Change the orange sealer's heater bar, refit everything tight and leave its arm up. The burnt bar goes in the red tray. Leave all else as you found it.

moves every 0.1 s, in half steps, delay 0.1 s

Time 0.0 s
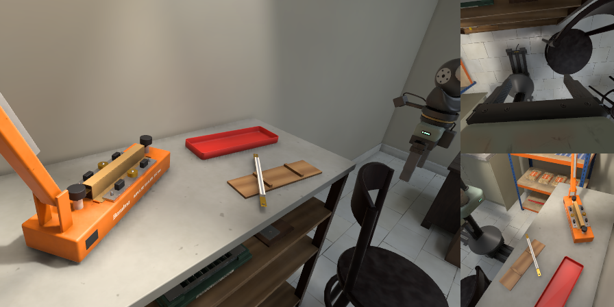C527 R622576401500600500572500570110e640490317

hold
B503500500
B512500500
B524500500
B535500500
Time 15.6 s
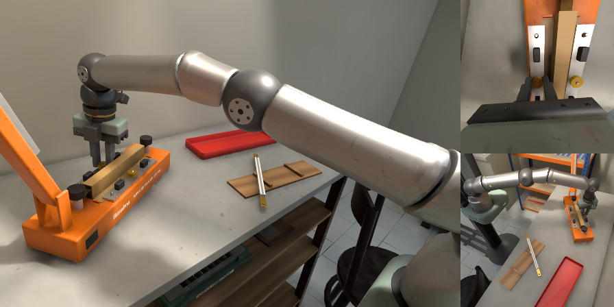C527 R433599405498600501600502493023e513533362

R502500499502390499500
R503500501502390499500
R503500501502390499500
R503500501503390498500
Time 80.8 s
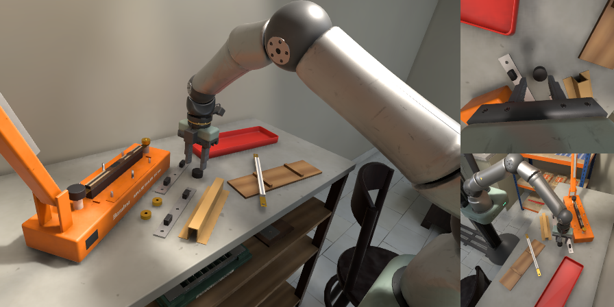C527 R488608436500600500584500446044e526508365

R420440499502588503500
R412440499501592504500
R411442497499592506500
R418450500501588504500
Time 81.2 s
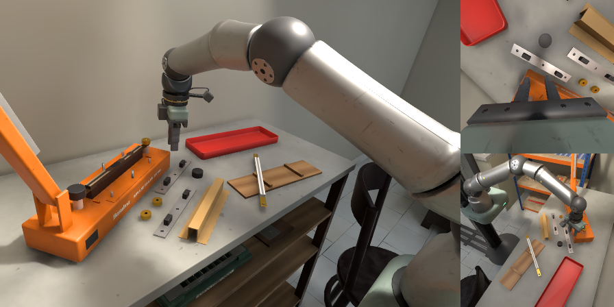C527 R468593436498600501526502403030e521513362

R423456501501584504500
R441474502499568506500
R459492504498550504500
R479500505499528503500
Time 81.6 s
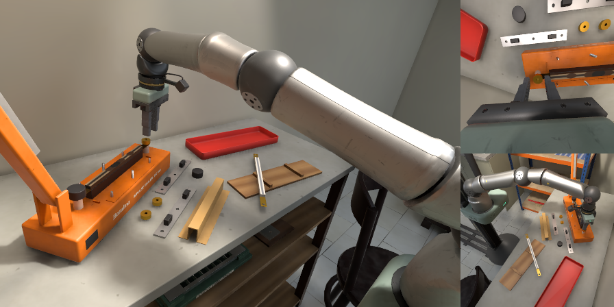C527 R453585436496600503470502405030e519526368

hold
hold
R498500501500500500500
hold
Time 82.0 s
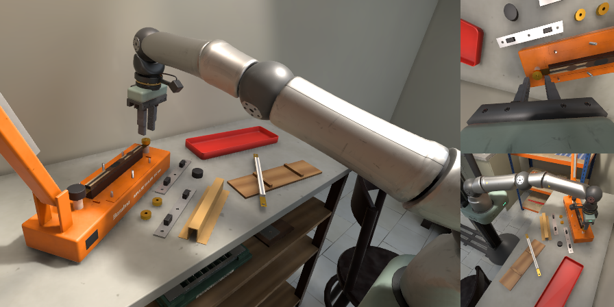C527 R452585436496600503462501407030e520531372

R500500500
hold
hold
R500520500
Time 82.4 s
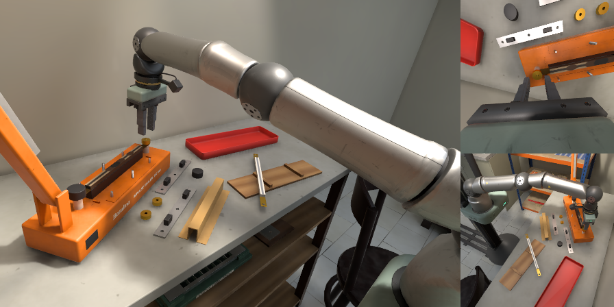C527 R452585436496600503462501407030e520531373

R498536501
R498540501
R498534501
R498518501
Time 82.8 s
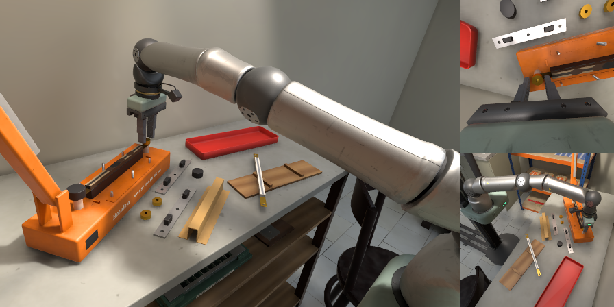C527 R452593436496600503462501407030e519533372

R498506501
hold
R500500500500500500470
R500500500
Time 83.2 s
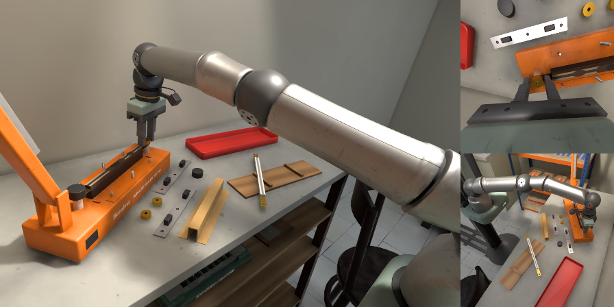C527 R451594437496600503462501407030e519534372

hold
hold
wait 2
R500500500502452499500
R500500500505406497500
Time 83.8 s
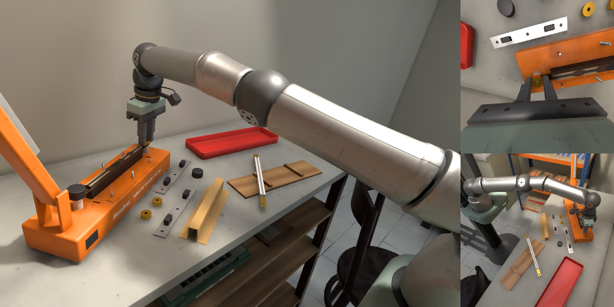C527 R451594436496600503467501406023e519534372

R500500500507390496500
R500500500507388496500
R501500502505388497500
R501500502506388498500
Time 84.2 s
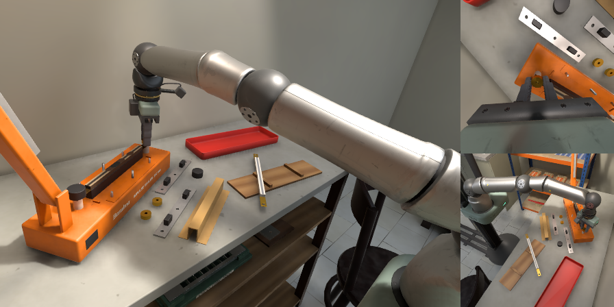C527 R451594436496600502549504413023e520534373

R501500502506388498500
R500500500506388498500e496492493
R500500500505388497500
R500500500505388497500
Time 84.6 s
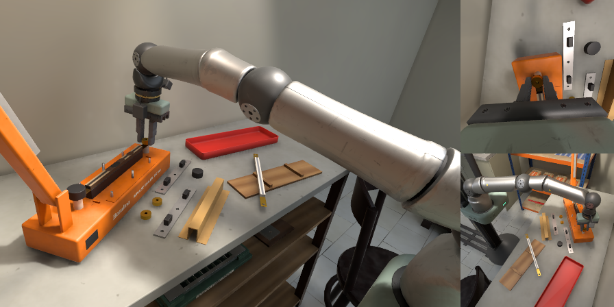C527 R451594436496600503595505469023e520533373

R500498500505388497500
R500498500505388497500
R500498500505388497500
R500500500505388497500
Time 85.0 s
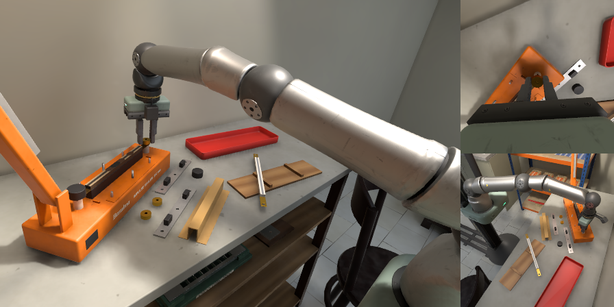C527 R451594436496600503579501561023e520532373

R500500500505388497500
R500498500505388497500
R500498500507388496500
R500500500508388497500
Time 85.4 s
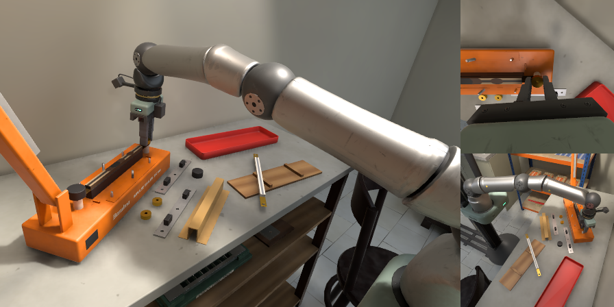C527 R452594436496600502516498599023e521531375

R498500501506388498500
R498500501505388497500
R499500498505388497500
R499500498506388498500e497490495
